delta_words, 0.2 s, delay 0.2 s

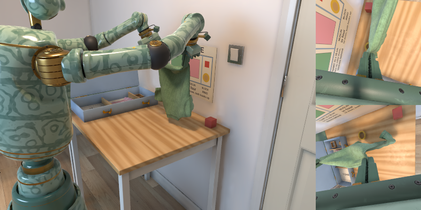R 125 245 1165, -8 89 46, 56 42 -71, 3. L -2 247 1346, 45 89 -5, -75 34 -57, 3. Base. Camera 592, 0 36 93, 100 0 0

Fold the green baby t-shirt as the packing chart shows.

R left 3 down 23 near 12 tipnear 1 close 2 L left 6 down 23 near 7 tipaway 1 close 3 B500500500
